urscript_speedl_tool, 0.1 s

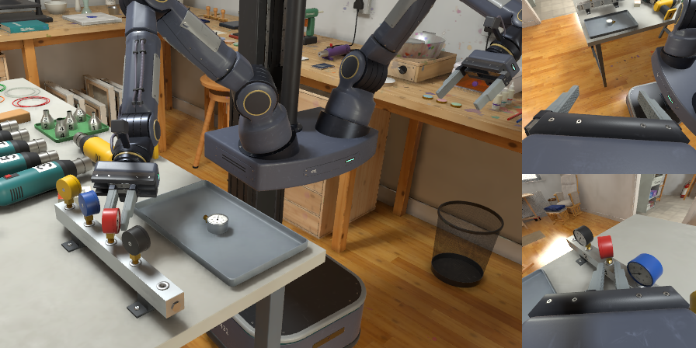R -225 469 757, 0 38 -93, -100 1 0, 17. L 456 330 1106, -67 66 -34, -37 11 92, 110. Camera 545, 2 44 90, 100 -5 0

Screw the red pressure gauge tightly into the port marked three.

speedl(in_tool([0.000, -0.001, 0.024, 0.00, 0.00, 0.00]), a=5) # right
rq_move(215) # right
speedl(in_tool([0.000, 0.000, 0.000, 0.00, 0.00, 0.00]), a=5) # left
rq_move(0) # left
